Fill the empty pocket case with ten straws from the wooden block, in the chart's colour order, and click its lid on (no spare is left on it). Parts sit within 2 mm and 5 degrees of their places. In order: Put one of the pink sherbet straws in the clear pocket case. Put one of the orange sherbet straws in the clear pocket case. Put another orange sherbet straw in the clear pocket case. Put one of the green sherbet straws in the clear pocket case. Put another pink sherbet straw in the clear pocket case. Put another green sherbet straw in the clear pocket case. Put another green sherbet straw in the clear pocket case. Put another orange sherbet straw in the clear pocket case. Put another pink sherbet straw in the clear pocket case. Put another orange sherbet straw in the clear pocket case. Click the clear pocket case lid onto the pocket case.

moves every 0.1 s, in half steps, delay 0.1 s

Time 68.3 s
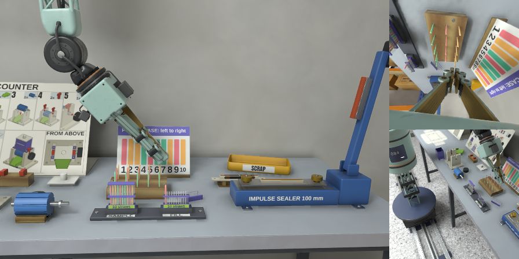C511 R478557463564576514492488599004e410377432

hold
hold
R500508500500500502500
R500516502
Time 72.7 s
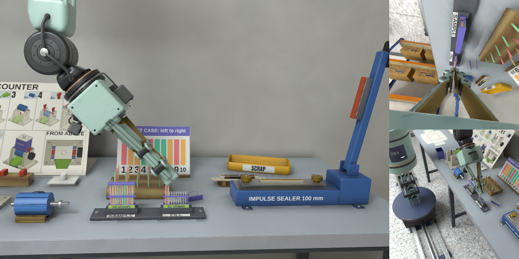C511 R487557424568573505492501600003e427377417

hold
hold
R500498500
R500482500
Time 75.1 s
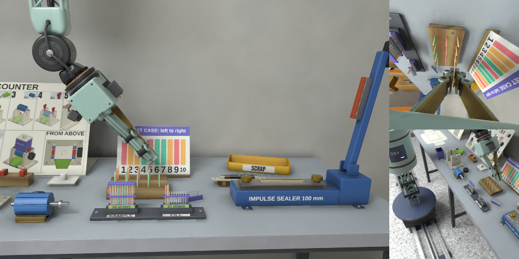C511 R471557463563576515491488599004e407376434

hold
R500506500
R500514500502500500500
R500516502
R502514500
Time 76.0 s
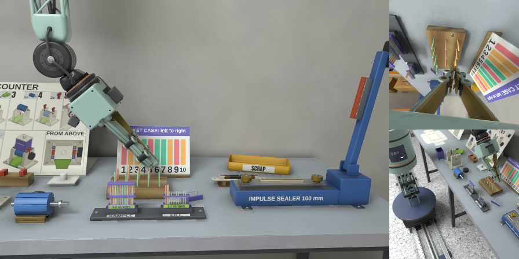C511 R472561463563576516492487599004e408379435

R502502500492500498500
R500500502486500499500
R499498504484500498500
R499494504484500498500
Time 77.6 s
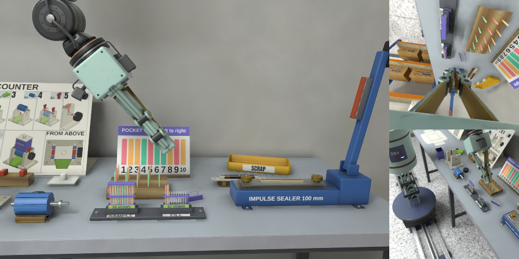C511 R485542432564577507490499600004e415361413

R519506455
R513508474
R505506489
hold
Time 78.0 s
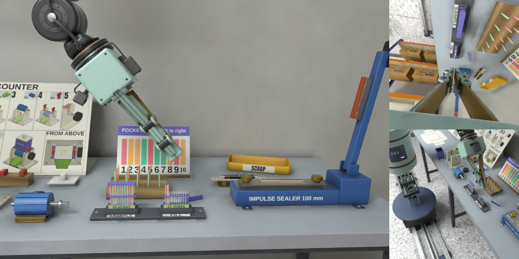C511 R489543424564577507490499600004e422361407

hold
hold
R494504517
R485508535502502500500
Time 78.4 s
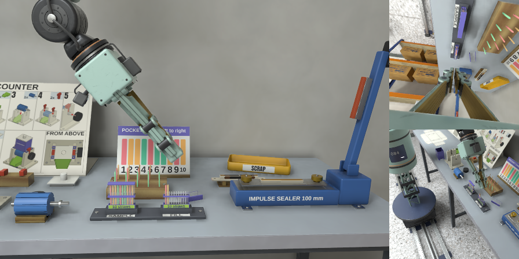C511 R489543424564577506491499600004e423361407

R473514559504502499500
R466516578508500500500
R463520592508500500500
R461520591508500500500
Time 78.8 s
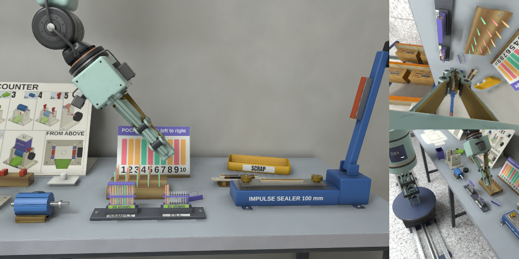C511 R483546438564576509492495600004e417364415

R460520593510498500500
R461520589510498502500
R469526575508498502500
R476532554506498501500
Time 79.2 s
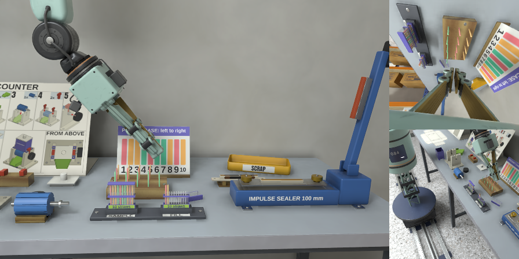C511 R475551457564576513492490599004e409370428

R489530528
R498522510504498501500
hold
R500504498
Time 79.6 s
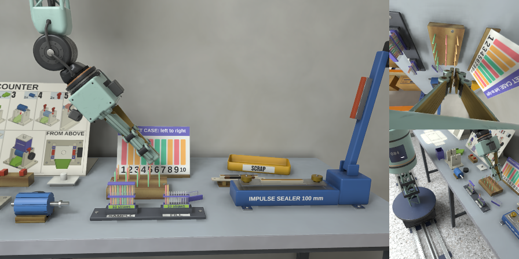C511 R472557463563576514492488599004e407376434

hold
hold
hold
hold
R500498500
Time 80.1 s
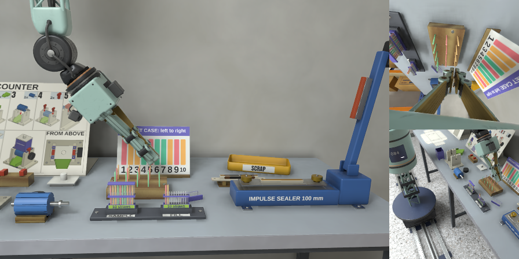C511 R472557463563576515492487599004e407376434

hold
R500498500
hold
hold
R500508500
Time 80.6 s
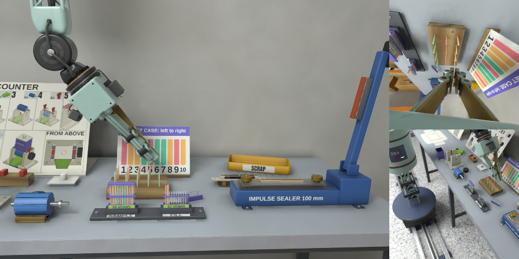C511 R472557463563576515492487599004e407376433

R500516502
R500518502
R500512502
R500508500
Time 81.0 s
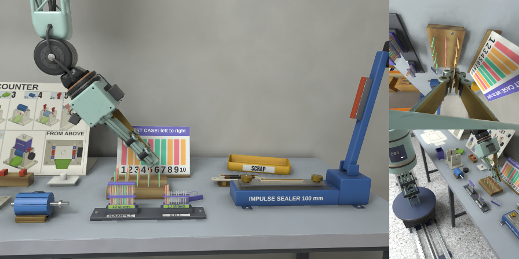C511 R472559463563576515492487599004e408378435

R498508500
hold
R500504500498500500500
R502500500492500498500
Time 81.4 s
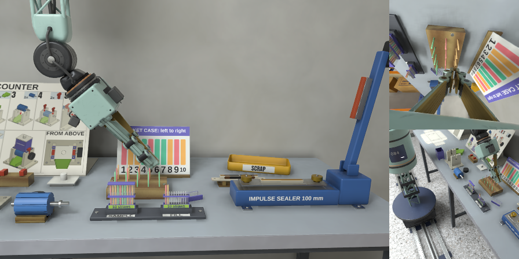C511 R472561463563576515492487599004e408379435

R500500502488500499500
R499498504484500498500
R499496504484500498500
R499482504490500500500
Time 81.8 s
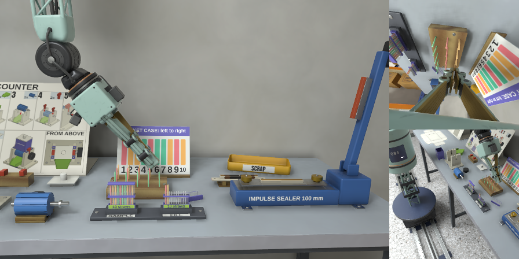C511 R472560463564576508491497600003e406380437

R499462498
R501434496
R504420491
R516428461
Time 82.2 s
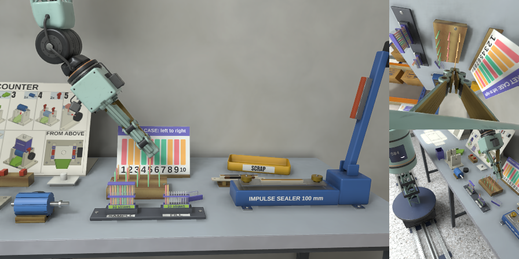C511 R472550463564576506491500600003e402373435

R532450432
R541478411
R543494404
R543504402
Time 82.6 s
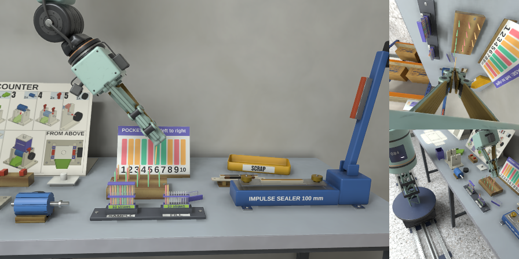C511 R479541448564577506491499600003e406362423

R543504404
R538502415
R529504433
R519508455
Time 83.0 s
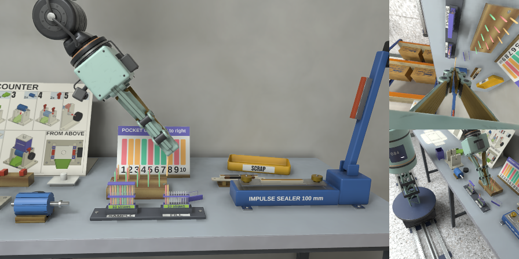C511 R487542429564577507491499600003e418360411

R511508474
hold
R500502498
hold
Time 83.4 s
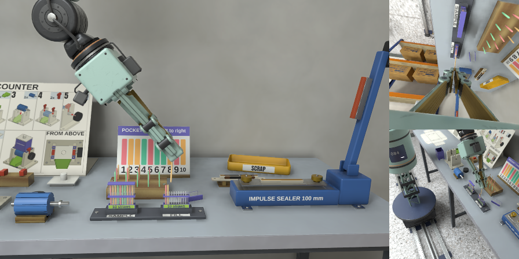C511 R489543424564577506491499600003e422361407

hold
R498502500499500496500
R494508499498500493500
R494520500498500493500
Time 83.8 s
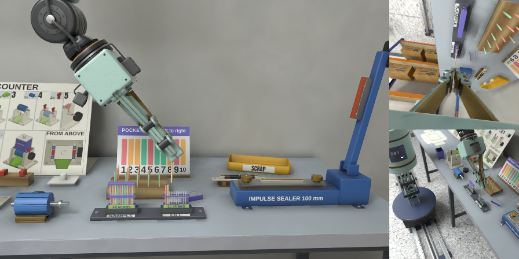C511 R489543424565576506491500600003e422362408

R498528501
R500530500
R500532500
R500540500
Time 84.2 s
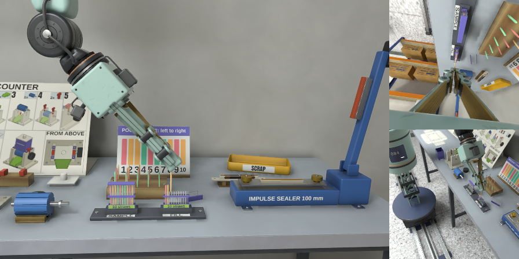C511 R488548424567574505491501600003e424368412

R500546500
R500542500
R500528500500500500506
R500514500
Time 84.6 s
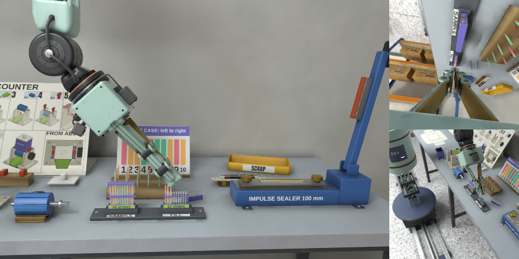C511 R488558424567574505491501600003e428377416

hold
hold
R500496500
R500482500
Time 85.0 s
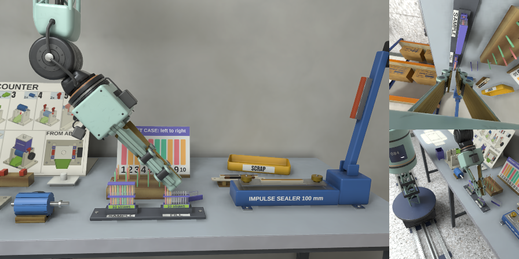C511 R488559424567574505491501600012e429378417

R497468505502500500495
R488464530505500503500
R479470559509500504500
R471484581511500505500
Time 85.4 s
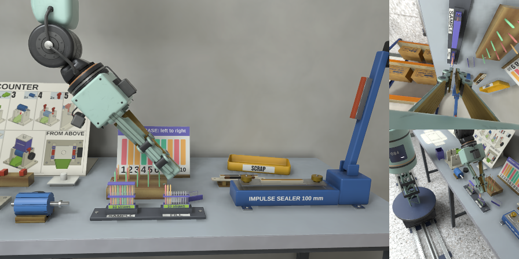C511 R487553428566575507491498600004e425373415

R469498589513500505500
R474512578514500503500
R479520559512500503500
R488524532
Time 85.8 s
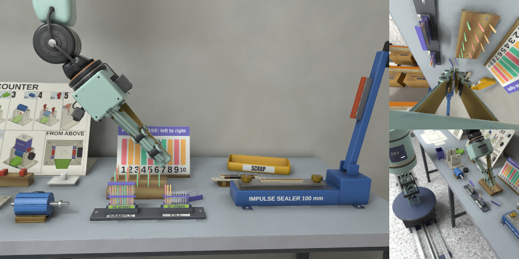C511 R481553445564576513492490599004e417371422

R495522511
R500512500
hold
hold
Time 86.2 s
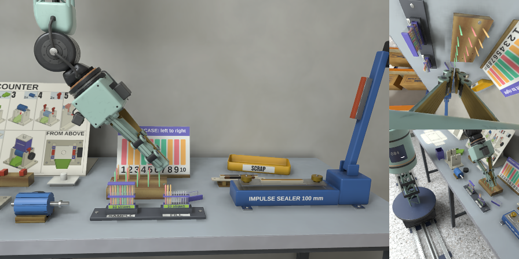C511 R480557448564576514492488599004e417375426

R500510500502498500500
R501518502504498501500
R501518502
R501512502
